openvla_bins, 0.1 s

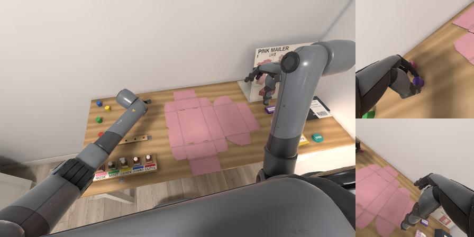R 291 -105 540, 0 56 83, -21 -81 54, 96, tips 17 -13 122, 29 106 123, 6 107 125, -18 107 121. L -220 -42 850, 2 63 78, 23 75 -62, 9, tips 16 -28 123, 25 -64 125, 6 -44 73, -13 -40 65. Base. Camera 712, 0 -55 -83

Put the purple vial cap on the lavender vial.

128 128 128 128 128 128 255 128 128 128 128 128 128 128 128 128 128 128 128 128 126 125 128 128 127 0 128 128 128 128 128 128 128 128 127 128 128 127 128 128 128
